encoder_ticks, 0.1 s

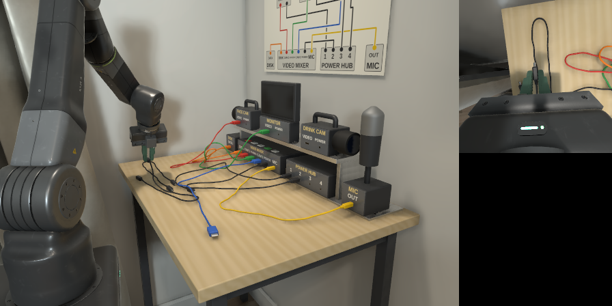R joints -66 35 90 24 33 -47, 289 495 64, -4 45 -89, 100 10 0, 11. Torso joints 369. Base. Camera 207 -629 375, 30 91 -27, 95 -32 -3
1296,2441,3074,2321,2429,1512,11,369,0,0,2048

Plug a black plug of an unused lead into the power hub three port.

1334,2398,3099,2281,2433,1591,0,369,0,0,2048
